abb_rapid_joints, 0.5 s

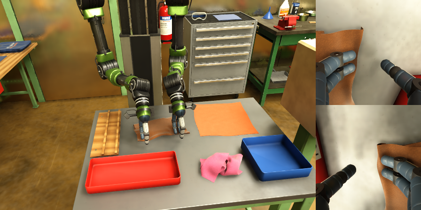R joints -36 8 94 -27 -50 -150, 563 62 876, 30 4 -95, -93 -21 -30, 40, tips 0 -29 145, 12 28 146, -12 29 147. L joints -6 -10 113 -21 -49 -153, 527 214 875, 30 5 -95, 92 24 30, 40, tips 0 29 145, 12 -28 146, -12 -29 147. Torso joints 658. Base. Camera 1353 162 1560, -84 -4 -54, -3 100 -4
T_ROB_R: MoveAbsJ [-36.4,8.2,93.7,-27.4,-50.2,-149.5], vmax, fine, tool0;
T_ROB_R: g_MoveTo 40.0;
T_ROB_R: Set_thumb [0.0,-28.6,145.2];
T_ROB_R: Set_index [11.5,28.4,146.5];
T_ROB_R: Set_middle [-11.5,28.5,147.1];
T_ROB_L: MoveAbsJ [-6.3,-9.9,113.4,-21.4,-49.2,-153.3], vmax, fine, tool0;
T_ROB_L: g_MoveTo 39.8;
T_ROB_L: Set_thumb [0.0,28.6,145.3];
T_ROB_L: Set_index [11.5,-28.1,146.3];
T_ROB_L: Set_middle [-11.5,-28.5,146.8];
Set_torso [657.5];
Set_base [0.0,0.0,0.0];

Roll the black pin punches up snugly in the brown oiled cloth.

T_ROB_R: MoveAbsJ [-36.0,9.2,92.4,-27.4,-49.6,-149.6], vmax, fine, tool0;
T_ROB_R: g_MoveTo 39.7;
T_ROB_R: Set_thumb [0.0,-29.4,144.8];
T_ROB_R: Set_index [11.5,28.4,146.2];
T_ROB_R: Set_middle [-11.5,27.5,146.1];
T_ROB_L: MoveAbsJ [-5.9,-8.9,112.4,-21.1,-48.9,-153.6], vmax, fine, tool0;
T_ROB_L: g_MoveTo 39.7;
T_ROB_L: Set_thumb [0.0,28.9,145.3];
T_ROB_L: Set_index [11.5,-28.0,146.6];
T_ROB_L: Set_middle [-11.5,-28.0,146.8];
Set_base [0.1,-0.2,0.0];
